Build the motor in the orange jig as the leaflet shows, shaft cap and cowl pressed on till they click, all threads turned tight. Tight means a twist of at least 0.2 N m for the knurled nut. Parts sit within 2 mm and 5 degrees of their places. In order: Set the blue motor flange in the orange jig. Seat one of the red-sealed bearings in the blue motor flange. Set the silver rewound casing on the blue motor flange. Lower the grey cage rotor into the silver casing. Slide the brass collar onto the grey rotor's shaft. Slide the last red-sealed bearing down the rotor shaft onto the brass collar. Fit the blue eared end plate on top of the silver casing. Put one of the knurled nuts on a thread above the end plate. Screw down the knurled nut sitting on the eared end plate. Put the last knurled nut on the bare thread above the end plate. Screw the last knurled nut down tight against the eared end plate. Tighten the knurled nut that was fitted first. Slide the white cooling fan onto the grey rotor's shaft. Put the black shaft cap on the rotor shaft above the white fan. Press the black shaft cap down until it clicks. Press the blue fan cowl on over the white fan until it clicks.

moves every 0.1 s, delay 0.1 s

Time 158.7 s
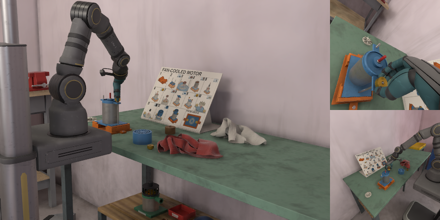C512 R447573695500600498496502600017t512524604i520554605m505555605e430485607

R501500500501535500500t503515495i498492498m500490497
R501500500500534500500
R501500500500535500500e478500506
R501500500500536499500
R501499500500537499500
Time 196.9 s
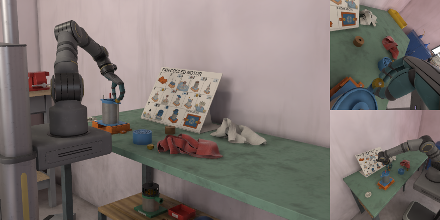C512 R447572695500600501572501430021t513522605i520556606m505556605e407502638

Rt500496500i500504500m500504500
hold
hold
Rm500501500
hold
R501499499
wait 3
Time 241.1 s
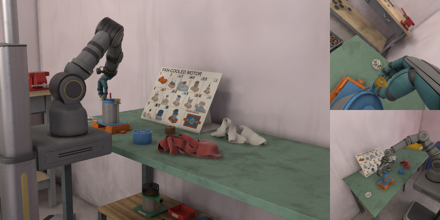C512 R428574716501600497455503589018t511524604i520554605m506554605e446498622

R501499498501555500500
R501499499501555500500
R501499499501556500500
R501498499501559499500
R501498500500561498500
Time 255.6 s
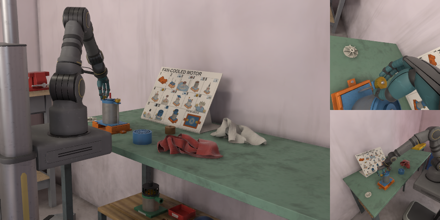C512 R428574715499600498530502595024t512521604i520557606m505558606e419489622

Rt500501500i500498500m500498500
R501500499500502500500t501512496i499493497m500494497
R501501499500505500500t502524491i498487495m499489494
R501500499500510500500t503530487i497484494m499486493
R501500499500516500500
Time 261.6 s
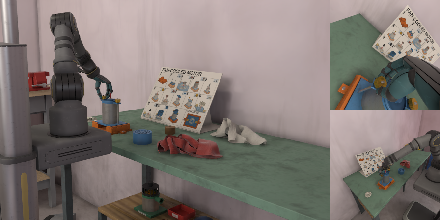C512 R428575715499600500589500546015t509525604i521552605m506552605e405494629

Rt513528487i496484493
hold
hold
R500499500500509500500
R500499499500515500500t515528487
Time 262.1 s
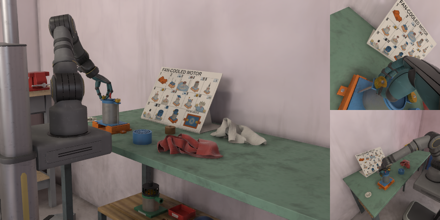C512 R428575715500600500593500537015t508525603i520553605m506552605e404496631

R500499499500514500500
hold
hold
R501499500
Rt516528487i497482493m498488494
hold
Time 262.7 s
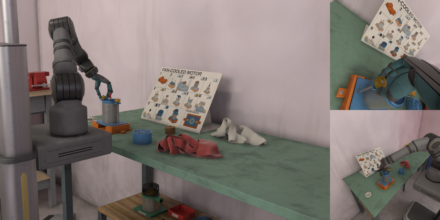C512 R428575715500600501597500524015t508525603i520553605m506552605e403498633

R501499500500500500500t509515495i498491497m500494497
R501499499500497500500t497500500i499500500m501500500
R501499499500484501500t494500499i500501500m501501500
R502499499499464501500t495499499i500502500m501501500
R501499499499446501500t497499499i500502500m501502500
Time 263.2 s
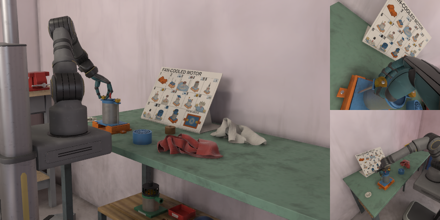C512 R428575715500600501595500530019t511522604i520555606m505554605e403497632

R501500499500436500500t498499500i500503500m501502500
R500499499501445500500t501497501i500504500m500505500
R501499499501466500500t503497501m500504500
R501498500
Rt503500500
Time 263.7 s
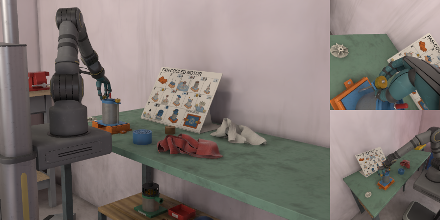C512 R428575715499600500550501587027t509519604i520559606m506559605e413489623

hold
hold
R501500500500500500500t501502500i500496500m499497500
Rt500504500i500494500m499495500
Ri500494500m500495500
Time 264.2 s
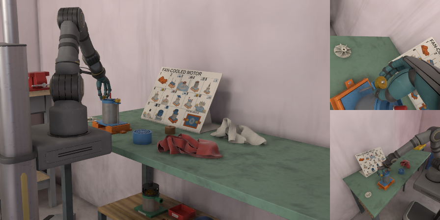C512 R428575715499600500546501589025t512520604i520558606m505558605e414489623

Rt500503500i500494499m500495500
R501499499501503500500t500498500i500499499m500495500
R501499499501507500500t501510498i499494498m500496498
R500499499500513500500t502522493i498489497m500492496
R500499499500519500500t504530488i497484495m499487494
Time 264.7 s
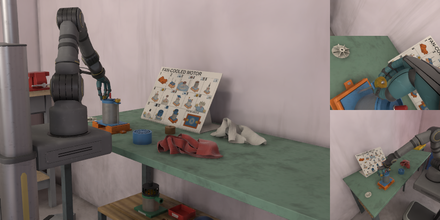C512 R428575715499600500551500586019t512522604i520554605m505554605e413489623

R501499499500526500500
R501499499500532500500t504528488i497483494m499485493
R502499499500537499500
R502499499500538499500t507528488
R502499498500528499500
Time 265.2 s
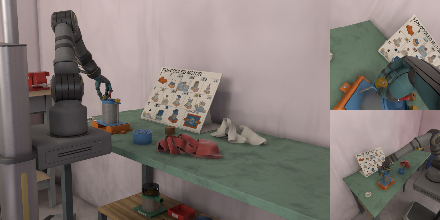C512 R428575716499600500582500558015t507525603i520552605m505554605e407492627

Rt512528488i497486494
R502499497
Rt515528488
hold
Rt516528488
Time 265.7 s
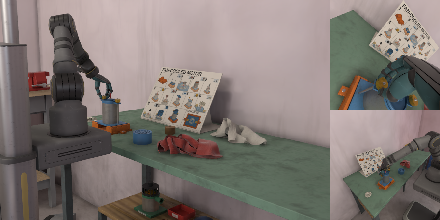C512 R428575716500600501591500542015t505525603i520551605m505554605e404495630

R502499497500499500500t509515496i498493498m500492497
R502499497500497501500t499500500i500499500m500499500
R502497497499496501500t499499500i500501500m500501500
R502493498499497500500t500499500i500501500m500501500
R501489498t500498499i499501499m500502499
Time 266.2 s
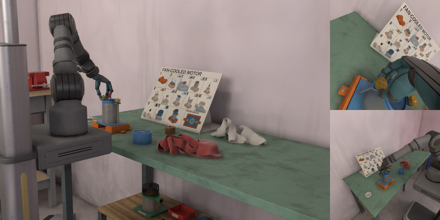C512 R428574716500600500589500545019t504523603i521554606m505556606e404494630

R500488499500499500500t500498499i499501499m500503499
R500491500t503494500i499506499m500505500
R501495500t506495501i500507500
Rt506497502i500505501
Rt505499501
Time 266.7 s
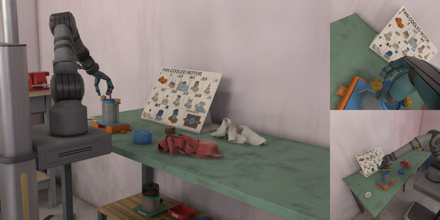C512 R428571715500600500589500546030t508518603i520560605m505561605e405493628

hold
hold
R505489500500498500500
R511481502500496500500t501500500
R528480506500490500500
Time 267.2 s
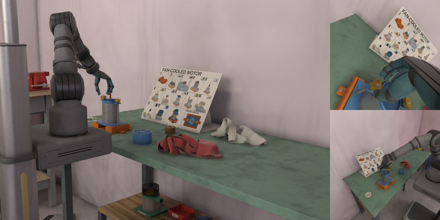C512 R429569716500600500588500547031t512518604i520561606m505561605e405493628

R544487509500484500500
R552492508500479500500
R551495504500477500500
R543495496500476500500
R534495486500476500500
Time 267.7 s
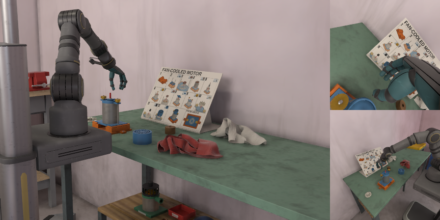C512 R446564718500600500573500568031t513518604i520561606m505561605e414491626

R519495472500476500500
R504495459500476500500
R491498448500476501500
R485502445500478501500
R487511457499484500500
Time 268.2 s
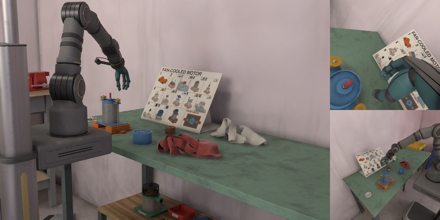C512 R451563704500600500545500589031t513518604i520561606m505561605e421485613

R491518474499490500500
R496516489
hold
hold
hold
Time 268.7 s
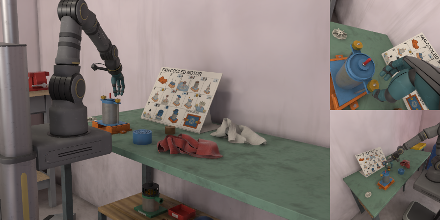C512 R447568695500600499534501594031t513518604i520561606m505561605e420482604

R500500499
hold
R500503500
R500507500
R500511500
R500512500
R500512500501501500500
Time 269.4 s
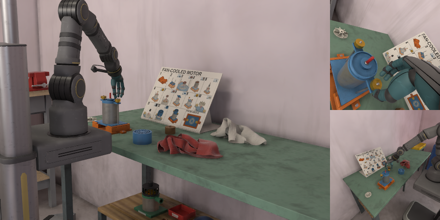C512 R447571695500600499534501594031t513518604i520561606m505561605e420483605

R500512500
R501509500
hold
hold
hold
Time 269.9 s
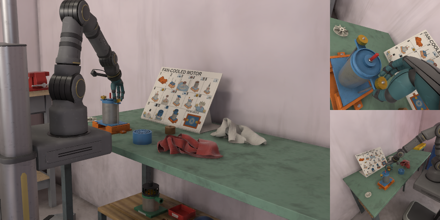C512 R447575695500600500535500594031t513518604i520561606m505561605e421483608

hold
R501500499500497500500t500502500i500498499m500499500
R501500500500495500500t501508499i499495499m500496499
R501500500500495500500t500502500i500498500m500499500
Rt500499500i500501500
hold
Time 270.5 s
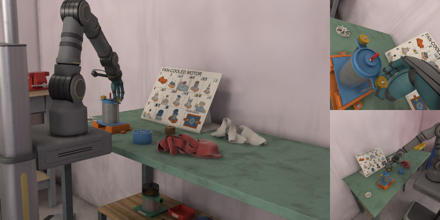C512 R447575695500600500531500595024t513522604i520558605m505559605e422483608

hold
hold
hold
R501499499500500501500t500504500i500496500m500495500
hold
Ri500496500m500495500
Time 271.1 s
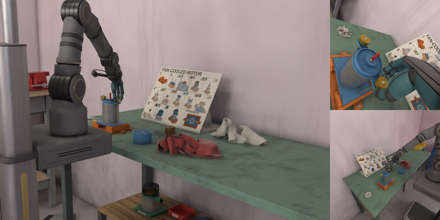C512 R447575695499600500530500595024t513521604i520558605m505557605e422483608

Rt500503500i500496500m500499500
R501500499500503500500t500499500i500496500
R501500499500507500500t500504499i499498500m500496499
R501500499499513500500t501515496i499494498m500491497
R501500499499519500500t502521493i498491497m499489496
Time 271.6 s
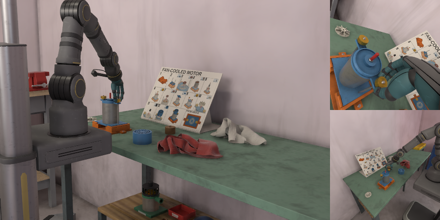C512 R447575695499600500535500594020t513523604i520555606m505555605e421483608

R501500499500526500500t502521492i498490496m499489495
R501499499500533500500t503522491i498488496m499487494
R502499500501538500500t505524490i498487495m500485493
R503498500501539499500t506525489i498486495
R503498500501528499500
